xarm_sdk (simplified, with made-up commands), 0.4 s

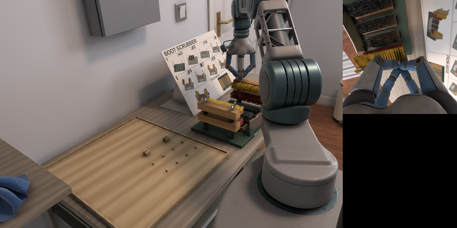R 448 -527 149, -1 0 -100, 49 -87 0, 9, tips 0 -14 155, 11 0 153, 0 14 155, -9 0 153. Base. Camera -45 499 584, 58 -67 -47, -78 -62 -8
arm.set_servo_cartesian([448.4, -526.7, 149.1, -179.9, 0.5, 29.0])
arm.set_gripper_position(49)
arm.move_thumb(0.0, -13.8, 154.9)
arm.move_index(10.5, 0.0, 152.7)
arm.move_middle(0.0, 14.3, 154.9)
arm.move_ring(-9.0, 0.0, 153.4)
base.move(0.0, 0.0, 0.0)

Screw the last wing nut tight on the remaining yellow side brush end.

arm.set_servo_cartesian([448.4, -525.8, 148.0, -180.0, 0.5, -21.2])
arm.set_gripper_position(0)
arm.move_thumb(0.0, -8.6, 152.5)
arm.move_index(5.0, 0.0, 150.4)
arm.move_middle(0.0, 4.1, 149.6)
arm.move_ring(-3.3, 0.0, 149.9)
